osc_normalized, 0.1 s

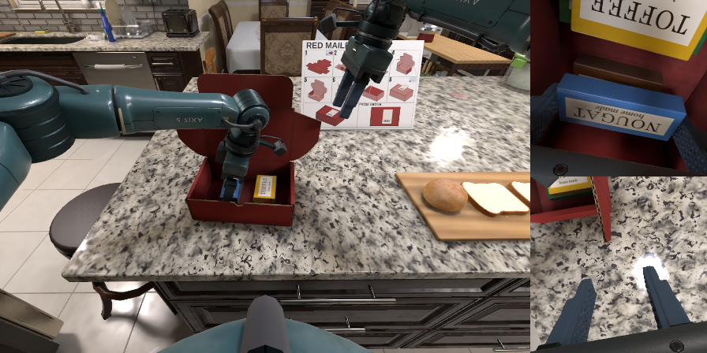R 575 -165 1138, -1 21 -98, 100 0 -1, 47. L 511 84 965, 7 27 -96, -99 9 -5, 100. Base. Head 0 42. Camera 113 0 1351, 74 0 -67, 0 -100 0

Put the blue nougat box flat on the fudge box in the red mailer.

[0.000, 0.000, 0.000, 0.000, 0.000, 0.000, 0.15, 0.002, 0.009, -0.014, 0.022, 0.002, 0.001, -0.64, 0.000, 0.000, 0.000, 0.000, 0.000]
